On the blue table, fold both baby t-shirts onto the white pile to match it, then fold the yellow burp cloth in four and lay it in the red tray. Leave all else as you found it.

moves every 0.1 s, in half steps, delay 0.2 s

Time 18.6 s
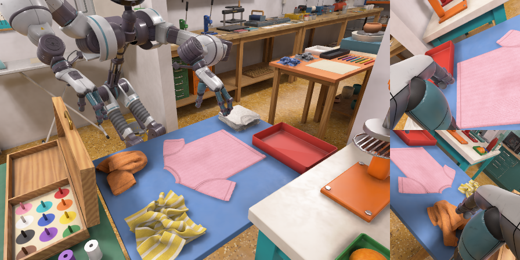C530 R398596458500600500581500441119t521486652i530630654m506630655e320455520 L513608485500600500420501560119t521513652i530370654m506370654e533577607

hold
R504502501500498500500t500501500i500499500m500499500 L500500500500504500500t500499500i500501500m500501500
R512504504500496500500t500501500i500499500 L502502501500508500500t500499500i500501500
R519506504500496500500 L503504502500512500500
R523506506500494500500t500503501i500498501m500496500 L503504502500516500500t500497501i500502501m500504500
R525508506500492500500 L503504502500520500500i500503501
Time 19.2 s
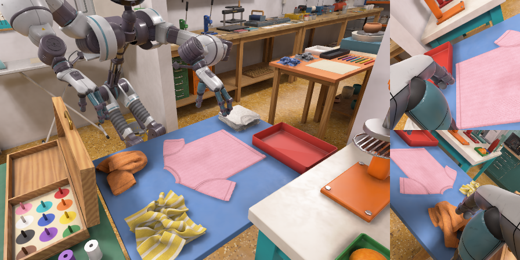C530 R400597458500600500582500442119t521488652i530628654m506630654e321456520 L514608485501600500423501563119t522512652i530372654m506371654e534577608

R527510507500492500500t500503501i500497501m500499500 L503504502499520502500t500497501m500501500
R530510506500492500500t500503500i500496500m500498500 L503506502499522502500t500497500i500503500m500502500
R533510506500492500500t500504501i500499500m500499500 L503506502500524500500t500496501i500501500m500501500
R534510507500490500500t500513502i500494501m500494500 L503506502500526500500t500487503i500507502m500505501
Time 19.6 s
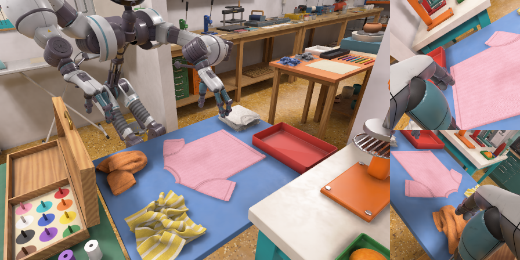C530 R405599459500600500585500447115t521490653i530625655m506627655e323457516 L514609485500600500432500574115t522509653i530375655m506373654e535577612

R537512509500490500500t500503500i500498500m500497500 L505506503499526502500t500497500i500503500m500503500e510498524
R539512510501490498500t500502499i500496500m500495500 L505506503499528502500t500498499i500503499m500505500
R539514510501488498500t500498499i500498499m500496500 L505506503499530502500t500503498m500504499
R542514510498488499500t500502499i500497499m500495500 L505508503499530502500t500499499i500503499m500505500
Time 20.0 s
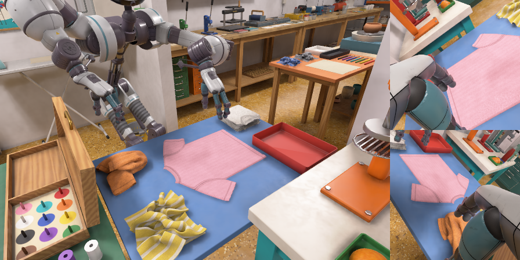C530 R413601461499600500588501453102t522499654i530620655m506622654e326459511 L515610486501600500448500585102t522501655i530380656m506378655e537578616

R544514511498488499500t500503500i500496500m500496500 L508506503500532500500t500496501i500504501m500502500
R544514511500488500500t500505500i500495500m500495500 L506506502500532500500t500485501i500511501m500505500
R545514510500488500500t500507501i500495501m500497500 L507508505499532502500t500499500i500503500m500502500
R546514511501488498500t500516501i500490501m500495500 L507508505499534502500t499500499i500503499m500505500
